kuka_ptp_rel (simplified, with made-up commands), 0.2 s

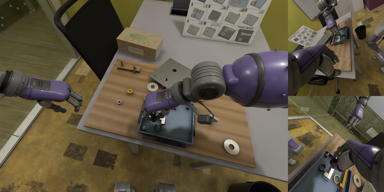R joints 106 51 -102 129 71 -41 -5, 352 -38 820, 1 0 -100, 9 100 0, 13, tips 16 34 124, 24 64 125, 6 59 125, -10 43 56. L joints 100 89 -87 126 107 -48 -49, 360 247 865, 0 0 -100, -28 96 0, 26, tips 15 -26 124, 24 -67 125, 6 -67 125, -10 -40 66. Torso joints 381. Base. Head 0 58. Camera 170 0 1246, 53 0 -85, 0 -100 0

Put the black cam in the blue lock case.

R: PTP_REL {A1 -2.23, A2 2.48, A3 -1.72, A4 1.04, A5 -0.47, A6 1.78, A7 -4.72}
R: GRIP(0.0)
L: GRIP(25.4)
